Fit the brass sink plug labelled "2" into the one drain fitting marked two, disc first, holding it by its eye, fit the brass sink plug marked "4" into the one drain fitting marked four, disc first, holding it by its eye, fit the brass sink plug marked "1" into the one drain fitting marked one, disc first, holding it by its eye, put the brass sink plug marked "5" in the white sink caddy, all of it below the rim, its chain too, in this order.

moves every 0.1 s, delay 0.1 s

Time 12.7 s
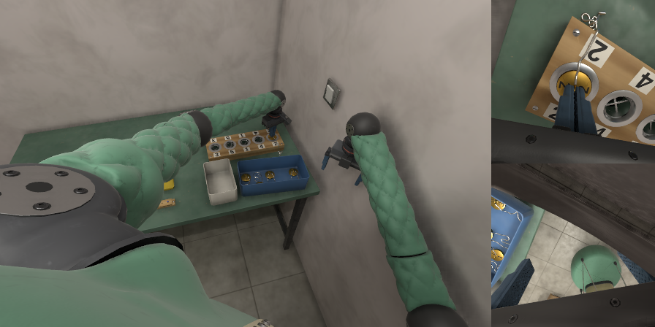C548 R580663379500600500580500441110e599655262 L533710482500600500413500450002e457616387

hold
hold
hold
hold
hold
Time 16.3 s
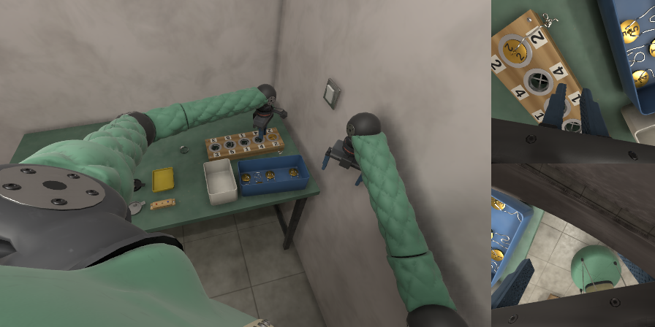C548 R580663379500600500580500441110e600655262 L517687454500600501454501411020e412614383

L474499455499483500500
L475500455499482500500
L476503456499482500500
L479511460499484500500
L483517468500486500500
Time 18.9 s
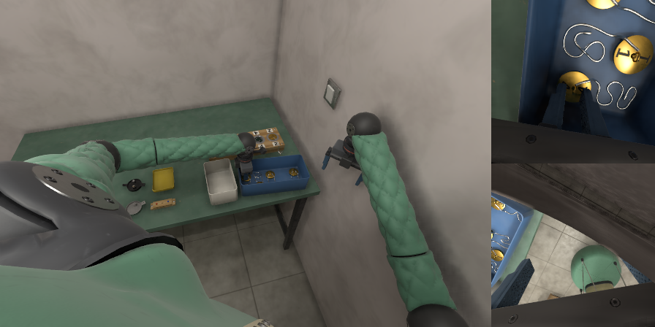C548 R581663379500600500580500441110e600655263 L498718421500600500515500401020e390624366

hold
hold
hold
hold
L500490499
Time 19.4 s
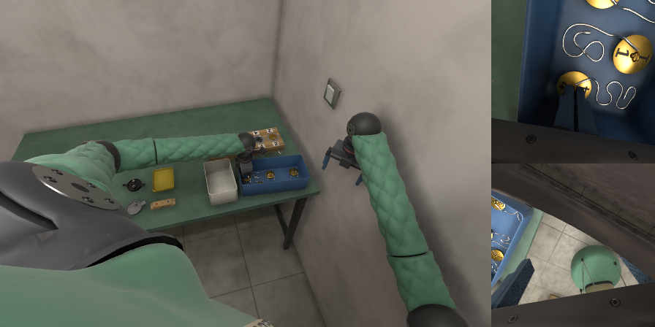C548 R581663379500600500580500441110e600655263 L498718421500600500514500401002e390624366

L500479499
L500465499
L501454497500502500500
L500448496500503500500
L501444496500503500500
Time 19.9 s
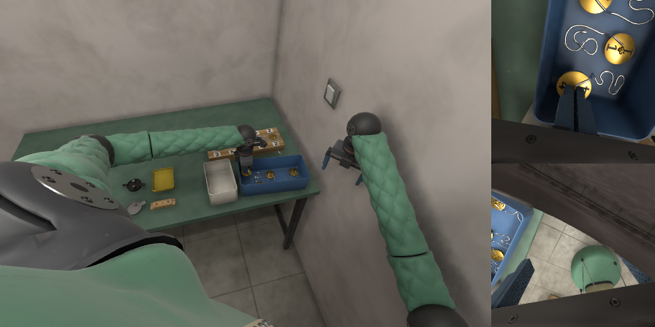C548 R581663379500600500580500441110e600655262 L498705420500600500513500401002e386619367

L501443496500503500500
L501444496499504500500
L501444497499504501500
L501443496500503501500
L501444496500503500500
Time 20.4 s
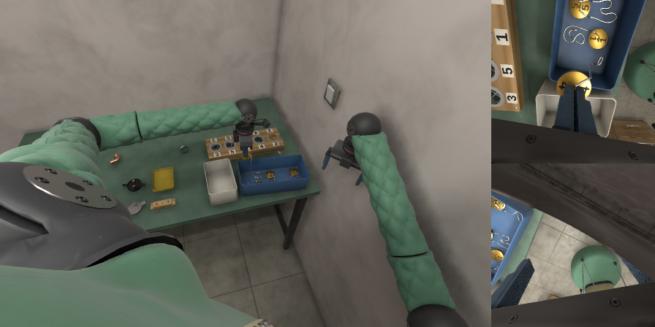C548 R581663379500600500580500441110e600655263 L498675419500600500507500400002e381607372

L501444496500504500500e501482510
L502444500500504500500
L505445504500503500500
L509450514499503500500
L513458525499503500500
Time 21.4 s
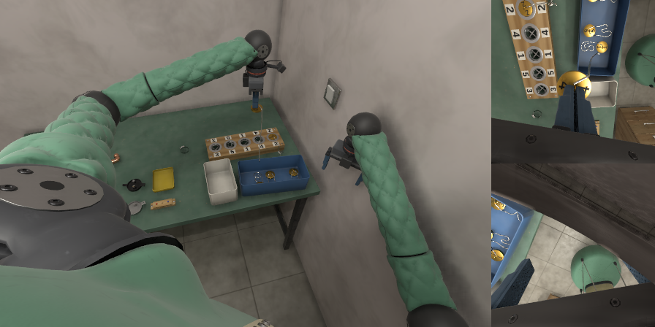C548 R581663379500600500580500441110e600655262 L509631440500600499493499400002e397597385

L520515542501503500500
L515530531501503500500
L509542519502504500500
L504549509502504500500
R499498498 L501553502501503500500
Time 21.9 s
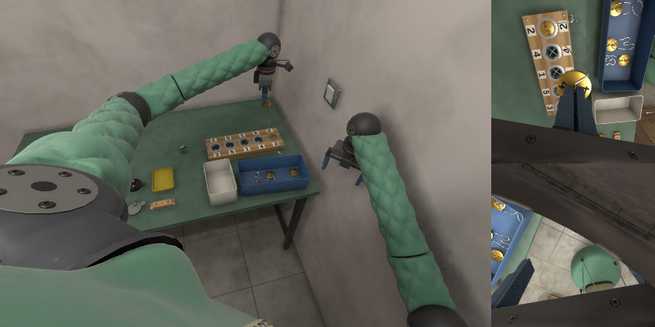C548 R580663378500600500580500441110e600655262 L518644460500600499487499401002e413602389

L499554499501503500500e512518494
L500553498501504499500e513517495
R501499499 L500553498501503499500
L500554497500503500500
L500552498500503500500
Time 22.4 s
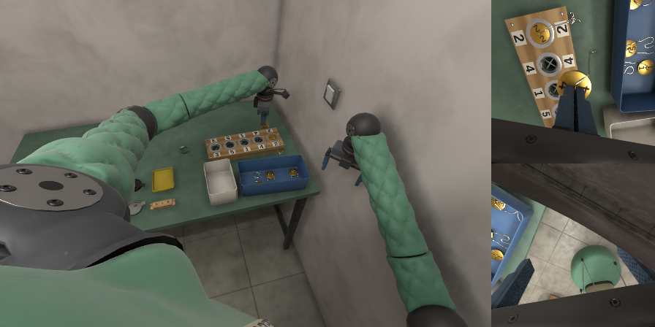C548 R580664379500600500580500441110e600655262 L519674461500600500481500402002e416611385

L499549500501503500500
L497542506501503500500
L496529514
L493516522
L493507525
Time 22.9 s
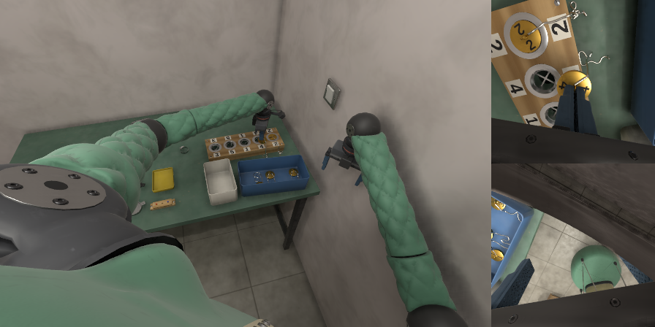C548 R580664379500600500580500441110e600655262 L518699465500600500476500403002e423619382

L494502523
L496500516
L497499507
hold
hold
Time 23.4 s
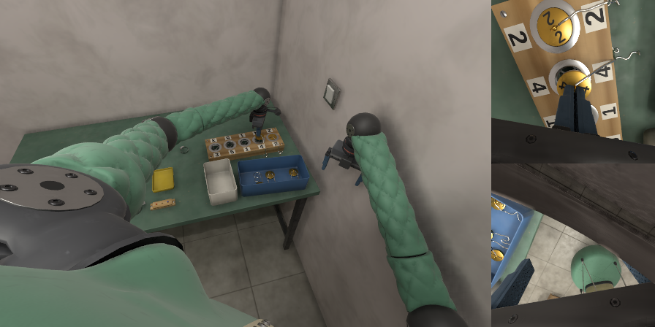C548 R580664378500600500580500441110e600655262 L515703475500600500476500403002e430619384

hold
hold
hold
L501497499
hold
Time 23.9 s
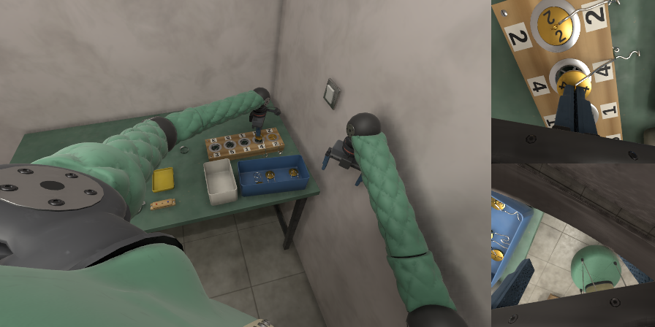C548 R580664379500600500580500441110e600655262 L515703475500600500476500403002e430619384

hold
hold
L498503500
L498508502
L499507502
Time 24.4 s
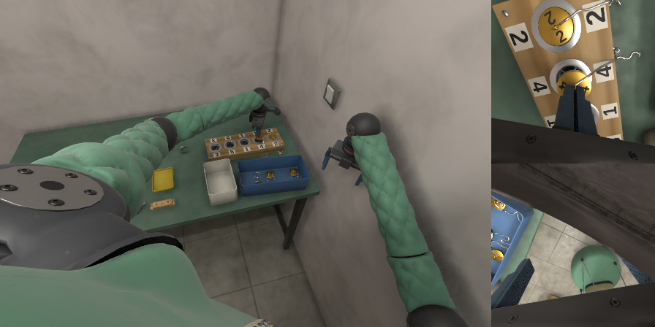C548 R580664379500600500580500441110e600655262 L515703476500600500476500403002e430619384

L499505501
L500504499
L500504498
L500504498
L500504498
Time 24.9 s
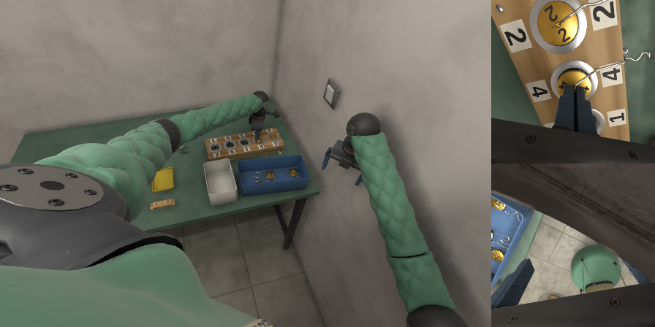C548 R580664379500600500580500441110e600655262 L514708477500600500476500403002e433620383

L500503498
L500503499
hold
L500501498
hold
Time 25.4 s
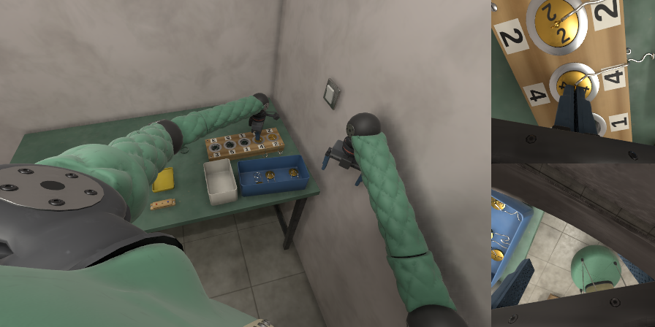C548 R580664379500600500580500441110e600655262 L515710477500600500476500403002e434621383

hold
L500499498
L500498498500500500518
hold
hold
hold
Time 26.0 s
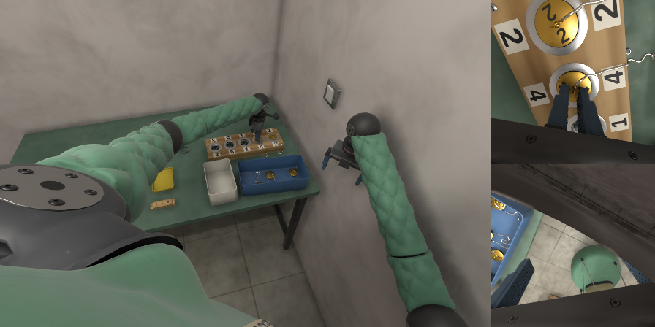C548 R580664379500600500580500441110e600655262 L515711477500600500476500403020e434621383

L499496498
L499489499
L500479499
L500465496500497500500e499489507
L500456491500494500500e492487507
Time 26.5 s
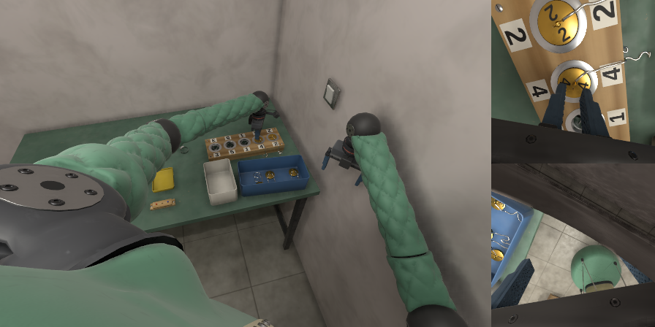C548 R580664379500600500580500441110e600655262 L514706477500600500476500403020e432620383

L500455479500493500500
R500498498 L501463464500492500500
L500478452499492500500
L500492446499493500500
L500498444499492500500
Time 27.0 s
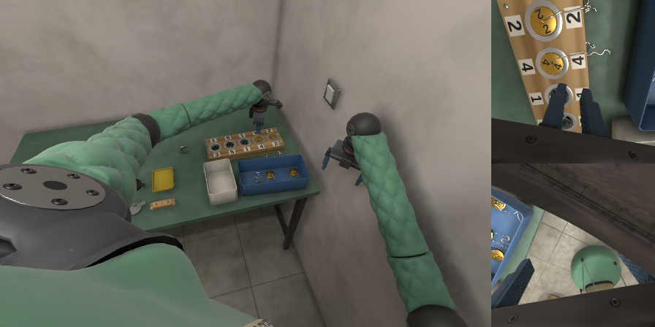C548 R580663379500600500580500441110e600655262 L514687462500600501489501401020e415616383

L501499443499492500500
L501499443499492500500
L500499444499492500500
L500500444500493500500e486505490
L500502443500493500500
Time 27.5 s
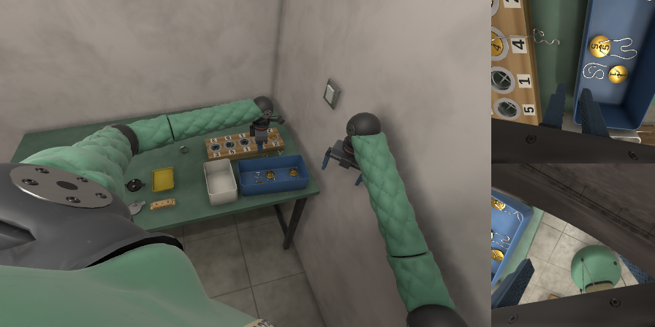C548 R580664379500600500580500441110e600655262 L514687433500600500504500400020e401619375

L500509448499492500500
L501517456499493500500
L501518474499495500500
L500515489499497500500
L500509496
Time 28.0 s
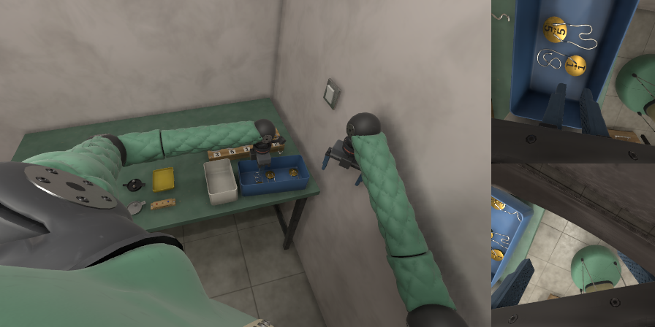C548 R581664379500600500580500441110e600655263 L514693410500600500516500401020e394623370

hold
L500498499
hold
L500499498
L500505498
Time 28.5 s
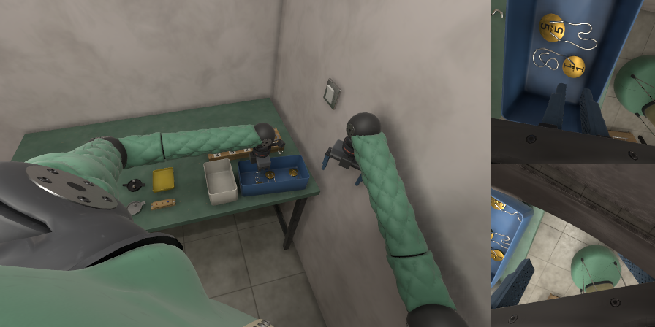C548 R581664379500600500580500441110e600655262 L513696409500600500517500402020e394624369

L500513499501499500500
L500523499
L500531499500498500500
L500529499
L500523498
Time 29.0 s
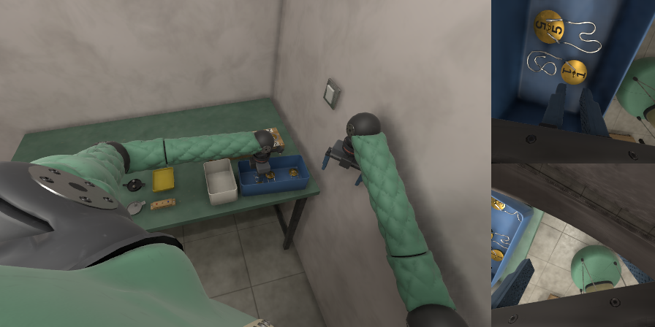C548 R581664379500600500580500441110e600655263 L513706409500600500519500402020e396628367

L499516499
L500511499
L500509498
L500508498
L500504499
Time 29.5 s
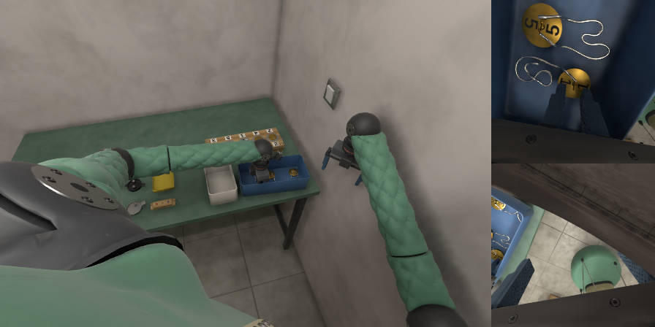C548 R581664379500600500580500441110e600655263 L513716409500600500520500402020e398631365

hold
hold
L500498498501499500480
hold
L500498498500500500500
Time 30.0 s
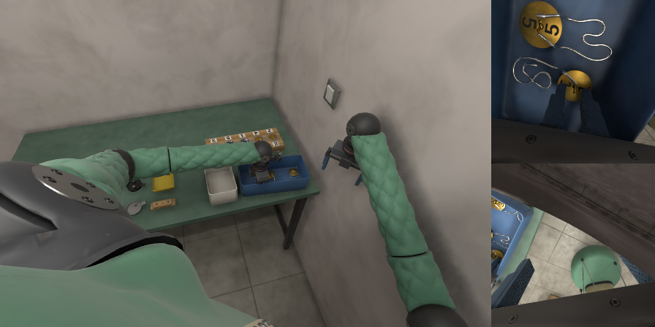C548 R581664379500600500580500441110e600655263 L513718409500600500520500402020e398632364

L501498499
hold
hold
hold
L500490499
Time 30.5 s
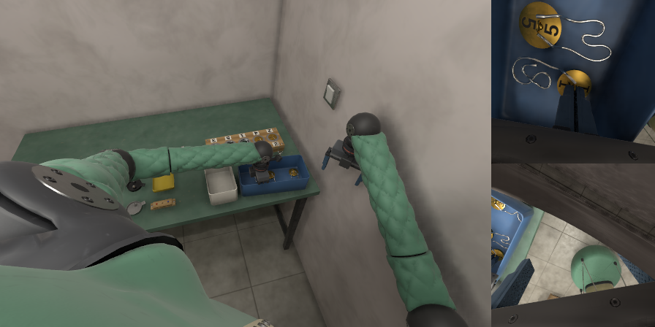C548 R581664379500600500580500441110e600655263 L513718409500600500520500402002e398632364

L500479499500501500500
L500465499500504500500
L499455500500506500500
L499448501500508500500
L500446501500510500500
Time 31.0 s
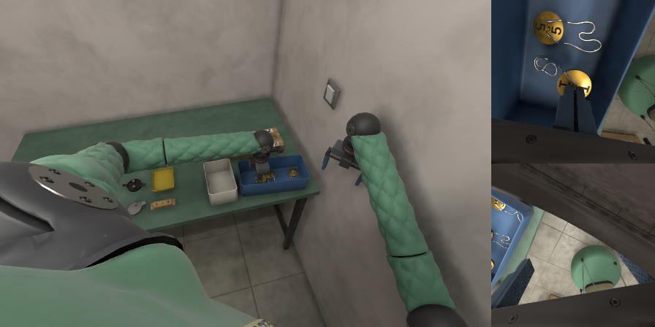C548 R581664379500600500580500441110e600655263 L513702409500600500513500401002e395627367

L500445502500511500500
L500445501500511501500
L500446501500510501500
L500446501499510500500
L499444502500511500500e501478514
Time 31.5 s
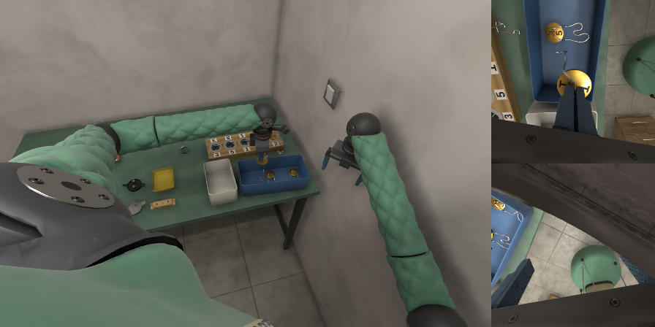C548 R581664379500600500580500441110e600655262 L513672410500600501493501400002e392615374

L500444502500511500500
L499446504500510500500
L498446508500510500500
L495452517500510500500
L492458528500511500500
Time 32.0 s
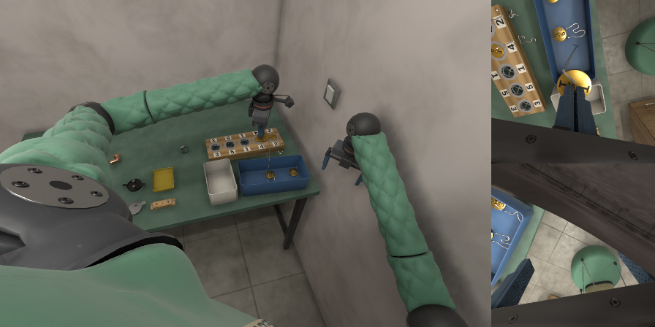C548 R581664379500600500580500441110e600655263 L512643414500600501472501404002e391602380

L489468539500511500500
L488480545500510500500
L487490548500510500500
L486497550501511500500
L487506547501511500500
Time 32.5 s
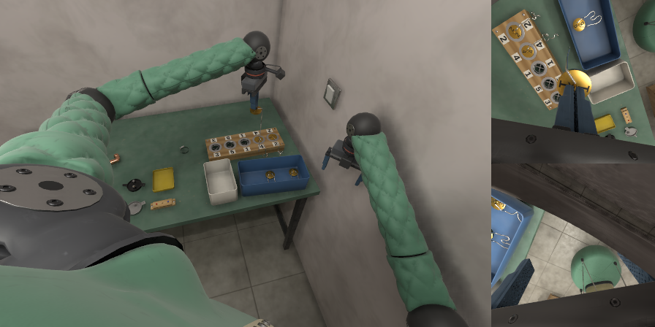C548 R581664379500600500580500441110e600655262 L506632438500600499453500412002e392594384

L488516544501511501500
L491530533501510500500
L494542520501510500500
L497549508501511500500
L500552501501511500500
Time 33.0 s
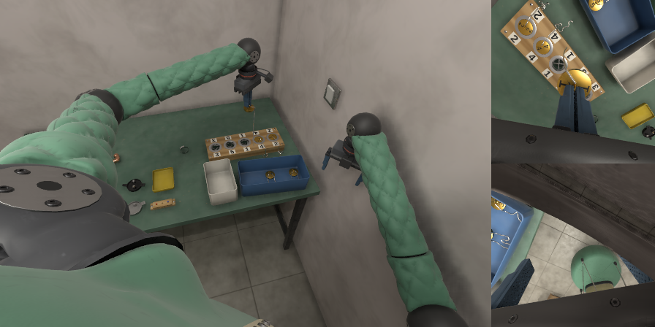C548 R581664379500600500580500441110e600655262 L501648457500600499436499423002e396596385

L500552498501510500500
L500551498501510500500
L501552497501511500500
L501552498501511500500e517518498
L500551498500510500500
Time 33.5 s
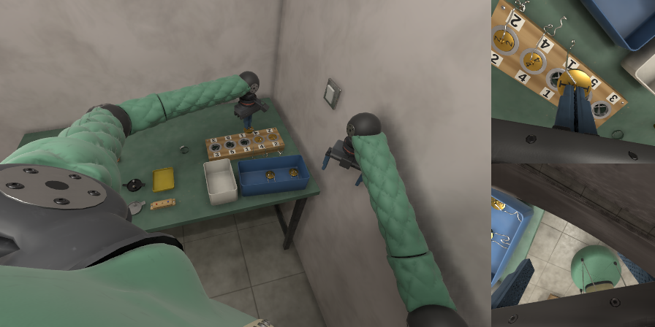C548 R581664379500600500580500441110e600655262 L501678458500600500421500438002e399606382

L500548500500510500500
L498539507501508500500
L496528515501505500500
L494515521
L493506524
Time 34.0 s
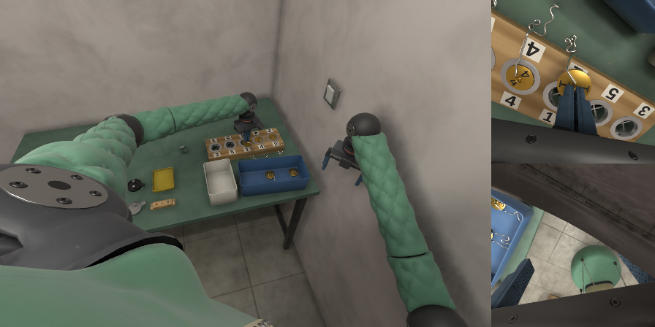C548 R581664379500600500580500441110e600655262 L500701463500600500413500450002e406613381

L494502522
L496500516
L498498508
hold
hold
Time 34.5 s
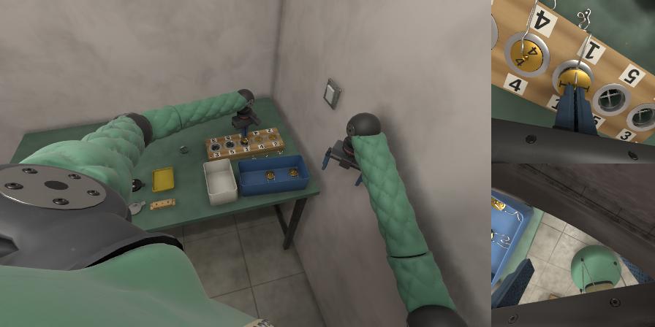C548 R580664379500600500580500441110e600655262 L497703472500600500413500450002e412614382

hold
hold
hold
L500503500
L498507502
L498508502
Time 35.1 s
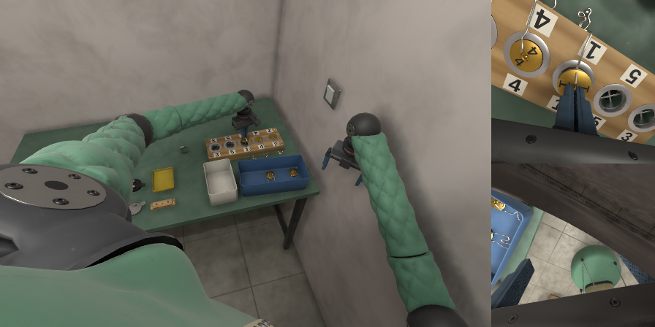C548 R581664379500600500580500441110e600655262 L497704473500600500413500450002e413614382

L498506501
L500504499
L500504498
L500504498
L500504499
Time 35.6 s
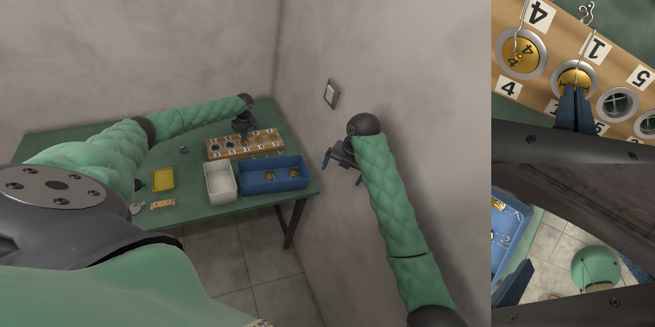C548 R580664379500600500580500441110e600655262 L497709473500600500413500450002e415616382

L501503499
L500503499
L500501498
hold
hold
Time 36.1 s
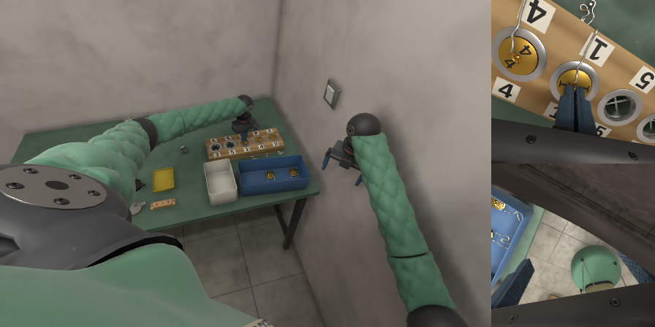C548 R581664379500600500580500441110e600655262 L497710474500600500413500450002e416617382

L500500498
L500499499500500500518
L500498499
hold
hold
L500496498
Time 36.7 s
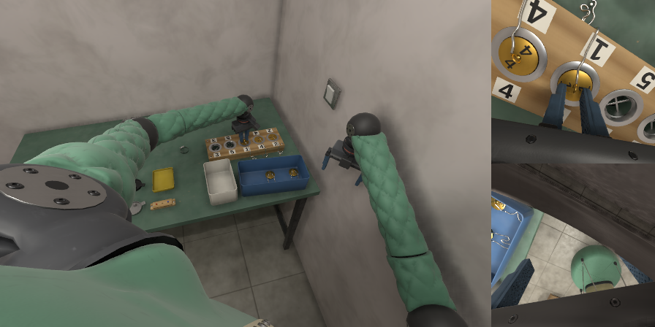C548 R581664379500600500580500441110e600655262 L497710474500600500413500450020e416617382

L500490498
L500482498500499500500
L500472498500493499500
L501465497500486499500
L504463492500483500500
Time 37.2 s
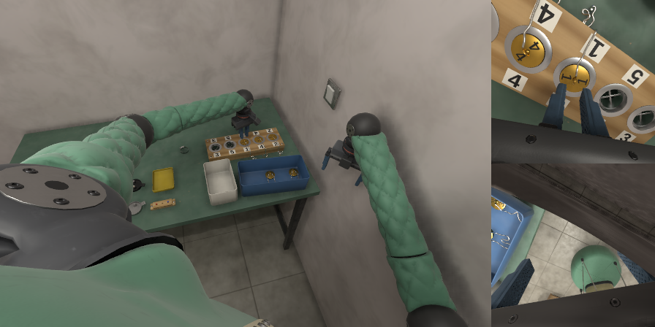C548 R580664379500600500580500441110e600655262 L497702473500600500417500444020e413615382

L509466486500483500500e500493504
L513474480500483500500
L516480475500483500500
L520489470499483500500
L520495469499483500500
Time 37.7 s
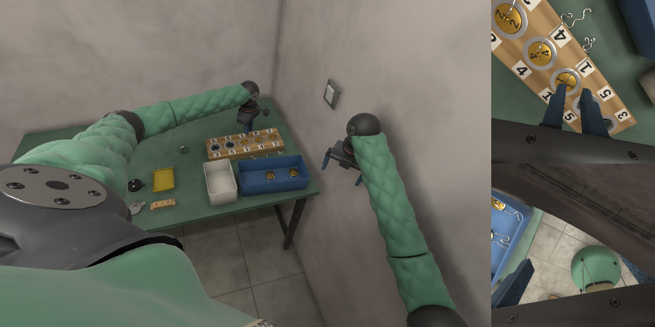C548 R581664379500600500580500441110e600655262 L503688464500600501440501420020e407611382

L520498469500483500500
L520499468500483500500
L521498468500483500500
L521498468500483500500
L520498469500483500500
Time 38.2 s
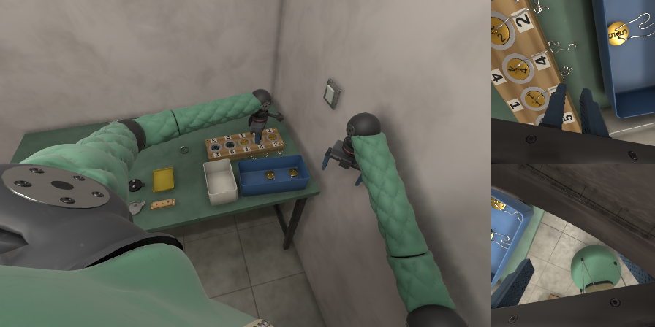C548 R580664379500600500580500441110e600655262 L514688447500600501470501405020e407617379

L520498469500483500500
L520501468499483500500
L520503469499483500500
L518508473500484500500
L516514475500484500500
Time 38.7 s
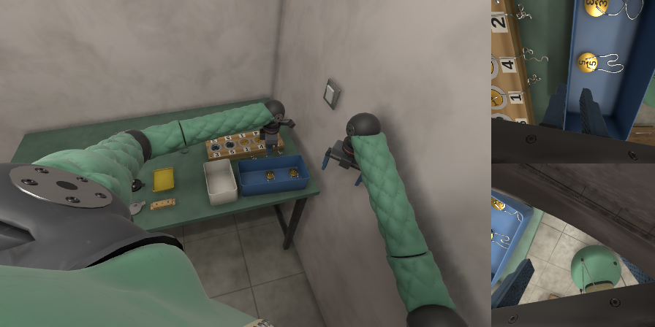C548 R580664379500600500580500441110e600655262 L525689430500600500503500400020e410624376

L510515484500487500500
L505513492500491500500
L501508497
hold
hold
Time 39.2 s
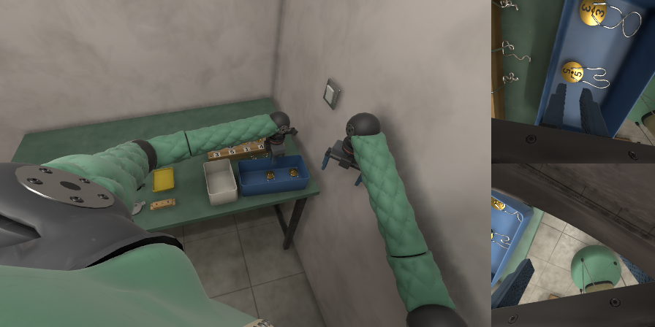C548 R580664379500600500580500441110e600655262 L528696425500600500520500402020e413630372

hold
L500505499500499500500
L500513499e508504500
L500524498500498500500
L500531499500497500500
L500530499501497500500
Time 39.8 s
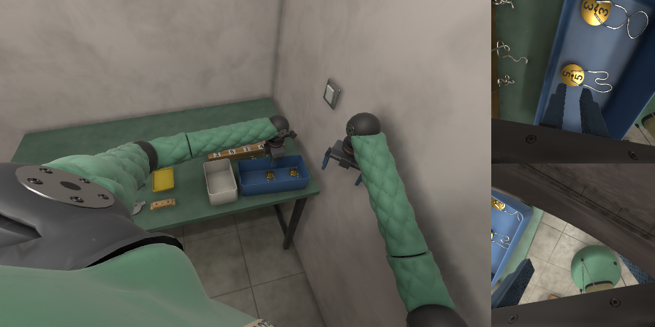C548 R580664379500600500580500441110e600655263 L528702425500600500522500402020e414632371

L500523499501498500500
L500516498
L500511498
L500509499
L500507499
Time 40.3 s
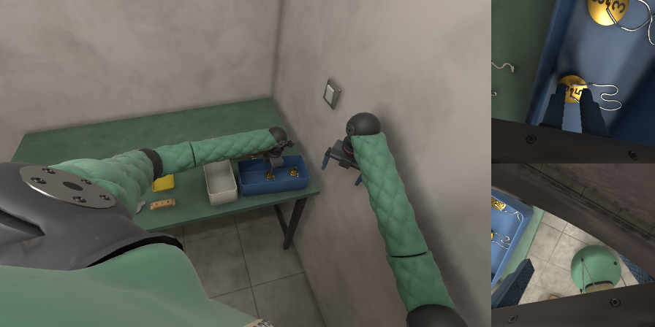C548 R580664379500600500580500441110e600655262 L528715425500600500525500403020e417636368

L500503499
L500500499
hold
L500498499500499500480
hold
